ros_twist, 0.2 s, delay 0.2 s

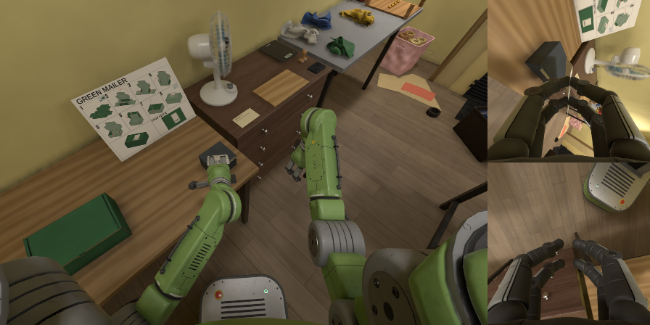R 488 -233 134, -5 0 -100, -47 88 2, 12, tips 19 -15 146, 18 14 146, -18 14 147, -18 -14 146. L 507 59 192, 83 9 -54, 54 4 84, 0, tips 18 7 145, 18 -3 146, -18 -5 145, -18 5 146. Base. Camera 102 -5 817, 55 -3 -84, -6 -100 0

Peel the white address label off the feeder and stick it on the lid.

right_twist: {linear: {x: 0.051, y: 0.107, z: 0.007}, angular: {x: 0.03, y: 0.07, z: 0.68}}
right_gripper: {position: 0.013}
right_thumb: {thumb_x: 0.000, thumb_y: 0.000, thumb_z: 0.000}
right_index: {index_x: 0.000, index_y: 0.000, index_z: 0.000}
right_middle: {middle_x: 0.000, middle_y: 0.000, middle_z: 0.000}
right_ring: {ring_x: 0.000, ring_y: 0.000, ring_z: 0.000}
left_twist: {linear: {x: -0.007, y: 0.010, z: 0.001}, angular: {x: 0.02, y: -0.02, z: -0.09}}
left_gripper: {position: 0.000}
left_thumb: {thumb_x: 0.000, thumb_y: 0.000, thumb_z: 0.000}
left_index: {index_x: 0.000, index_y: 0.000, index_z: 0.000}
left_middle: {middle_x: 0.000, middle_y: 0.000, middle_z: 0.000}
left_ring: {ring_x: 0.000, ring_y: 0.000, ring_z: 0.000}
cmd_vel: {linear: {x: 0.000, y: 0.000}, angular: {z: 0.00}}
